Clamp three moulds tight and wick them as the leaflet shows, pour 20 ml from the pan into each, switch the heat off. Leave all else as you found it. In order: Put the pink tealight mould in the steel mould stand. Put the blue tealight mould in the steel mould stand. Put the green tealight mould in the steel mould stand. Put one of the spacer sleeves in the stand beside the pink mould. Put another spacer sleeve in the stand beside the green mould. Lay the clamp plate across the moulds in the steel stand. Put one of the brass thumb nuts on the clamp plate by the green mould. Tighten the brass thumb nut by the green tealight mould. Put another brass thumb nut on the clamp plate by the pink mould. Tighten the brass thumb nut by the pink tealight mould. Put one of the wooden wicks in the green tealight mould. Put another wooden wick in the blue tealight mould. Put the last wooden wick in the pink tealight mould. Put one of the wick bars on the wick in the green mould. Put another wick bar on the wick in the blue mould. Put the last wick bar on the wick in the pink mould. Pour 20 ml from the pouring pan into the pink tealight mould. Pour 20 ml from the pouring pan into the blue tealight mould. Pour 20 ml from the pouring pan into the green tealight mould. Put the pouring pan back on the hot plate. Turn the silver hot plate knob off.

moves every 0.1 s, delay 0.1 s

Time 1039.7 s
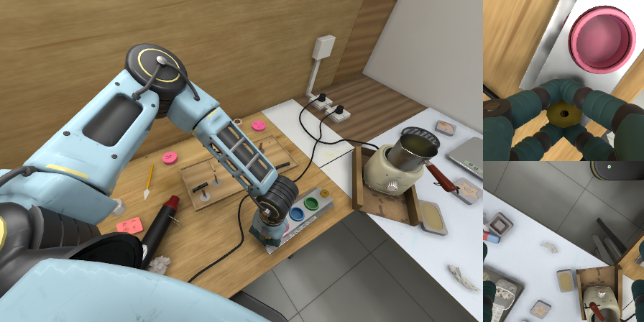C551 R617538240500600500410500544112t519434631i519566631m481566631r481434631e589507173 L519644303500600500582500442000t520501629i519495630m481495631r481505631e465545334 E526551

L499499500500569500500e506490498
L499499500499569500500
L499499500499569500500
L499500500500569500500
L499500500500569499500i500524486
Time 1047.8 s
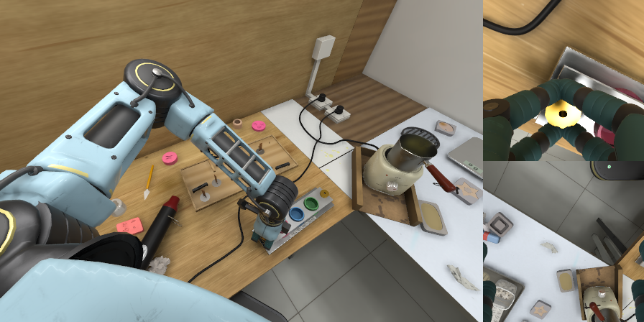C551 R617539240500600500410500544112t519434631i519566631m481566631r481434631e589507173 L519644303500600500560500580000t520501629i519494630m481494630r481505630e461551335 E526551

L498499500500569500500
L498499500500569500500e508488498
L498499500500569500500
L498499500500569499500r500478487
L498499500500569499500
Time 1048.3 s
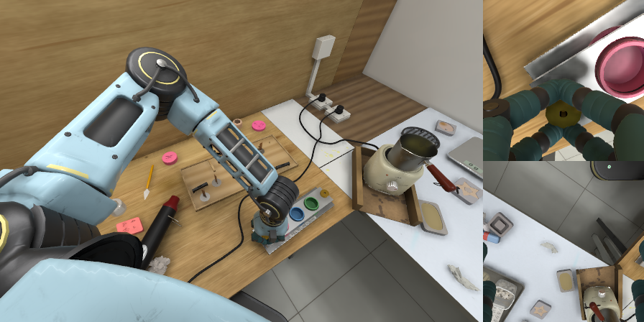C551 R617538240500600500410500544112t519434631i519566631m481566631r481434631e589507173 L519644303499600500599501490000t520501628i519494630m481494630r481505630e464546334 E526551

L498499500500569500500
L498499501500569500500e505492498
L498499501500569500500
L499499500499569500500
L499499500499569500500e505491498
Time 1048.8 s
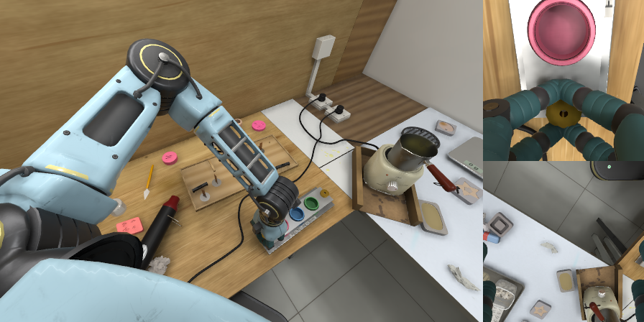C551 R617538240500600500410500544112t519434631i519566631m481566631r481434631e589507173 L519644303500600500543500410000t520501628i519494630m481494630r481505630e466543333 E526551

L498499501500569500500
L498499500500569500500
L499499500500569500500
L499499501500569500500e504493498
L499499501499569500500
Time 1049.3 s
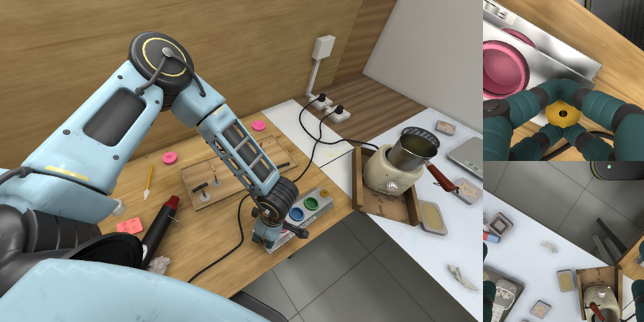C551 R617538240500600500410500544112t519434631i519566631m481566631r481434631e589507173 L519644303500600500445500416000t520500628i519494630m481494630r481505630e468540332 E526551

L499499501499569500500i500522487
L499499501500569500500e504493498
L499499500500569499500
L499498500500557500500
L499499500500535500500
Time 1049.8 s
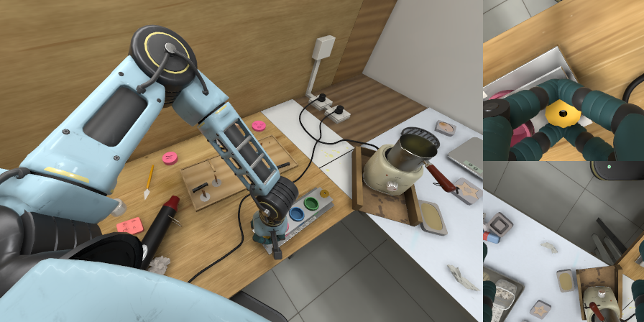C551 R617539240500600500410500544112t519434631i519566631m481566631r481434631e589507173 L519644303500600500400500503000t520500628i519494631m481494630r481505630e470538331 E526551

hold
hold
hold
Lt499494497i500516491m500513493r500484491
Li500516491m500514493
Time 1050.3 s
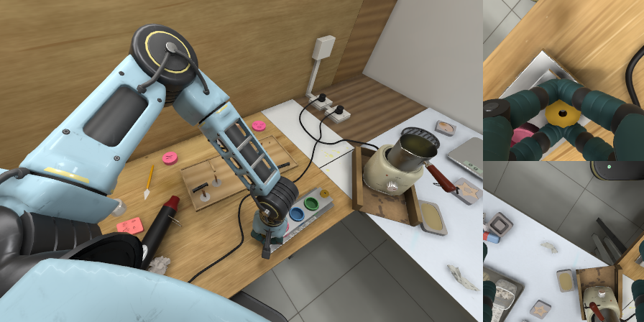C551 R617539240500600500410500544112t519434631i519566631m481566631r481434631e589507173 L519644303500600500403500524000t520500628i519494631m481494630r481505630e470538331 E526551

Lt499499499i500510494m500509495r500490494
Lt499509502i500498499m500498500r500502499
Lt499515502i500489501m500490501r500511500
Lt499516503i500487502m500488502r500512501
Lt499514502i500487502m500488502r500512501
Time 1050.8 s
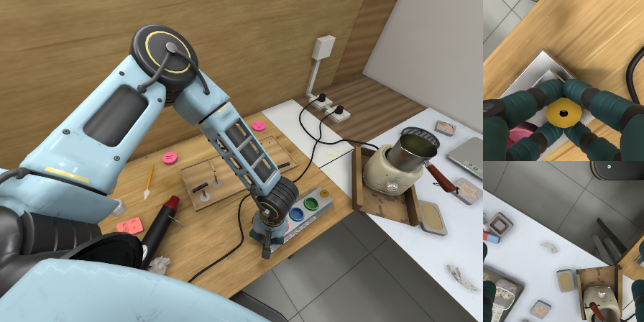C551 R617539240500600500410500544112t519434631i519566631m481566631r481434631e589507173 L519644303500600500403500524004t519510630i519490630m481490630r481511630e470538331 E526551

Lt500506501m500494501r500506501
Lt500501500i500498500m500498500r500501500
L499499499500497500500t500498500i500501500m500501500
L499499500500478500500
L498498500500456500500
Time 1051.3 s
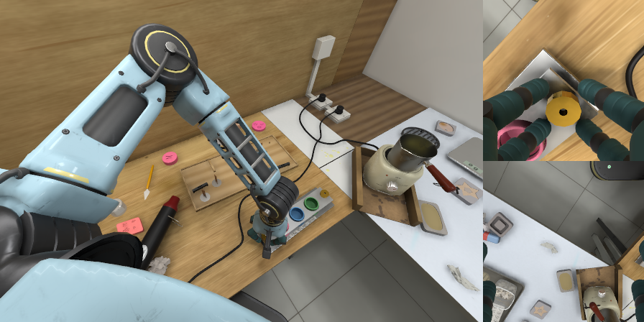C551 R617539240500600500410500544112t519434631i519566631m481566631r481434631e589507173 L519644303500600500402500521020t519518631i519482631m481482631r481518631e470538331 E526551

L498498500500440500500e497502501
L499499499500434500500
L499499499501432500500
L499499499501431500500
L499499500501431500500
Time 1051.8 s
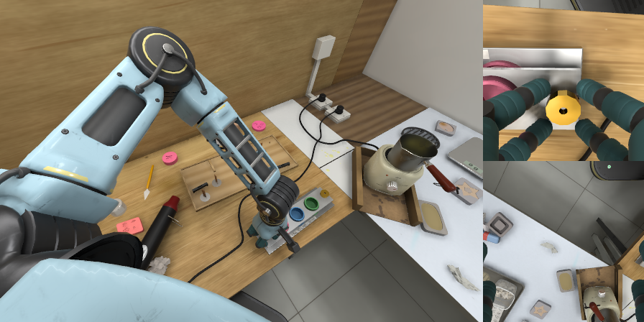C551 R617538240500600500410500544112t519434631i519566631m481566631r481434631e589507173 L519643303499600500429499430019t518517631i519482631m481483631r481518631e469539332 E526551

L499500500500431499500e495505502
L499500500500432499500
L499500500500432500500
L499499499501432500500
L499499499501431500500
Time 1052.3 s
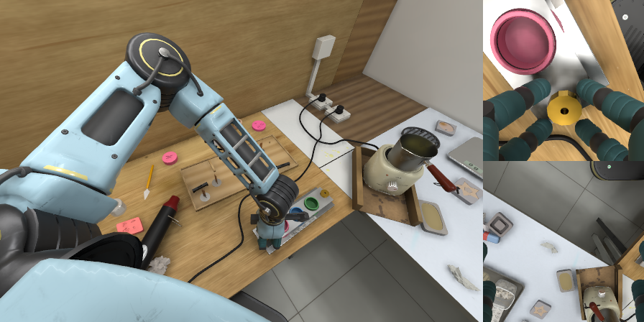C551 R617538240500600500410500544112t519434631i519566631m481566631r481434631e589507173 L519643303500600500512500401019t518517631i519483631m481483631r481518631e467541333 E526551

L499499499501431500500e496504502
L499500500500431500500
L499500500500432500500
L499500500500432500500
L498500499501432500500e497506501
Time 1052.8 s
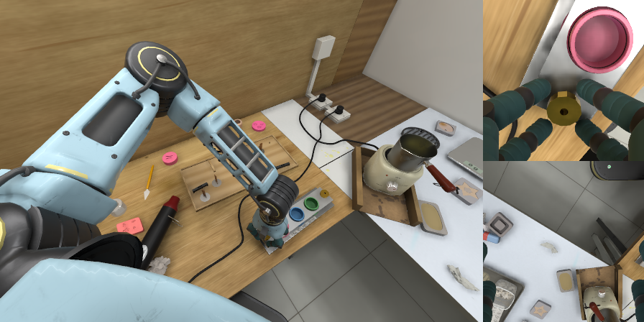C551 R617539240500600500410500544112t519434631i519566631m481566631r481434631e589507173 L519643303500600500591500459019t518517631i519483631m481483631r481518631e465544334 E526551

L499499500501431500500
L499499499501431500500
L499499500500431500500
L499500499500432500500
L499500500500432500500e495509501
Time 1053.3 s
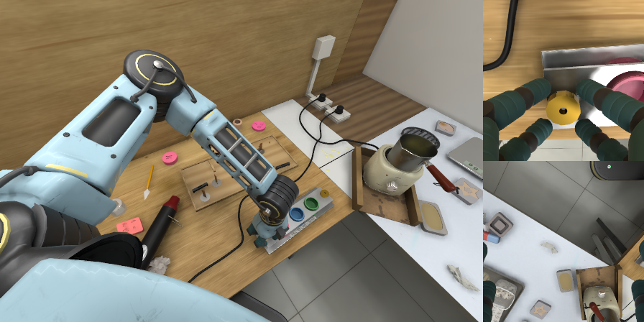C551 R617538240500600500410500544112t519434631i519566631m481566631r481434631e589507173 L519643303500600500583500556019t518517631i519483631m481483631r481518631e462547334 E526551

L499500500500432500500
L499500500500431500500
L498500499500431500500e494508501
L499499499501431500500
L499500499501432500500
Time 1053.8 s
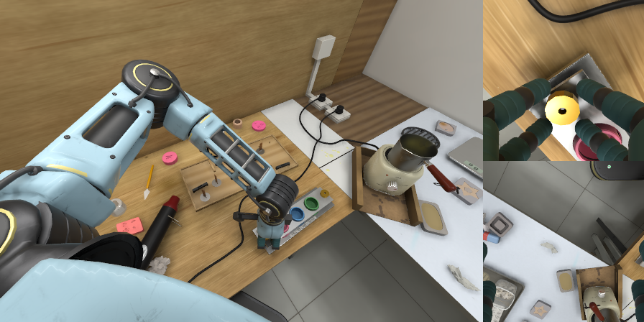C551 R617538240500600500410500544112t519434631i519566631m481566631r481434631e589507173 L519643303500600500496500600019t518517631i519483631m481483631r481518631e460552335 E526551

L499501500500435500500
L499501500500454500500
hold
hold
L499500499500498500500
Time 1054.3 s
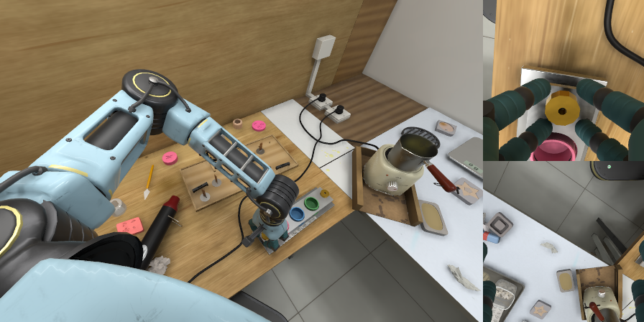C551 R617538240500600500410500544112t519434631i519566631m481566631r481434631e589507173 L519643303500600500432500573019t518517631i519483631m481483631r481518631e458556335 E526551

hold
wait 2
Lt500494500i500506500m500506500r500495500
hold
Lt500494500i500506500m500506500r500495500
Lt500494500i500506500m500506500r500495500
